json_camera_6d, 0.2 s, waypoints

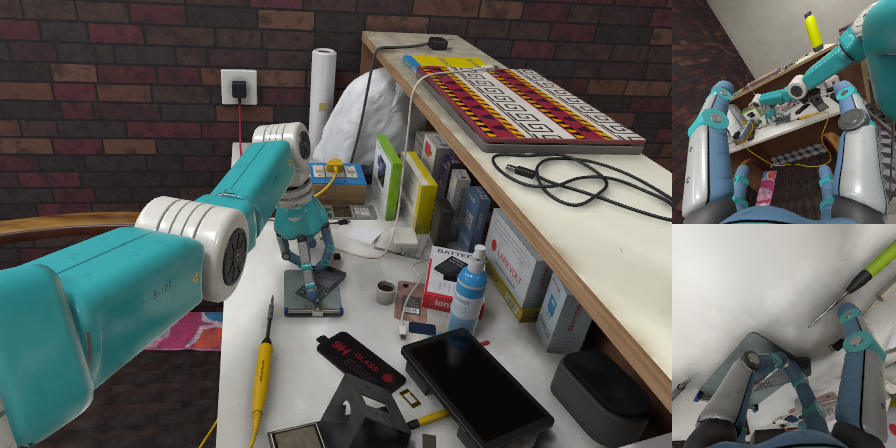R -39 70 884, 18 85 49, 98 -18 -5, 1, tips 0 -5 121, 75 0 121, 0 10 123, -77 0 121. L -578 -59 421, 97 0 26, 25 22 -94, 126, tips 0 73 123, 73 0 123, 0 -73 123, -73 0 123. Camera 528, 7 -86 -51
{"right": {"position": [-0.039, 0.070, 0.884], "rotation": [-0.044, -0.489, 0.871, 0.982, -0.181, -0.052], "gripper": 0.001, "thumb": [0.000, -0.005, 0.121], "index": [0.075, 0.000, 0.121], "middle": [0.000, 0.010, 0.123], "ring": [-0.077, 0.000, 0.121]}, "left": {"position": [-0.578, -0.059, 0.421], "rotation": [0.059, -0.976, -0.209, 0.253, 0.217, -0.943], "gripper": 0.126, "thumb": [0.000, 0.073, 0.123], "index": [0.073, 0.000, 0.123], "middle": [0.000, -0.073, 0.123], "ring": [-0.073, 0.000, 0.123]}}

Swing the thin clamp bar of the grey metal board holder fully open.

{"right": {"position": [-0.040, 0.072, 0.886], "rotation": [-0.060, -0.486, 0.872, 0.968, -0.242, -0.068], "gripper": 0.000, "thumb": [0.000, 0.017, 0.104], "index": [0.075, 0.000, 0.122], "middle": [0.000, -0.028, 0.087], "ring": [-0.075, 0.000, 0.122]}, "left": {"position": [-0.578, -0.059, 0.421], "rotation": [0.059, -0.976, -0.209, 0.254, 0.218, -0.943], "gripper": 0.126, "thumb": [0.000, 0.073, 0.123], "index": [0.073, 0.000, 0.123], "middle": [0.000, -0.073, 0.123], "ring": [-0.073, 0.000, 0.123]}}
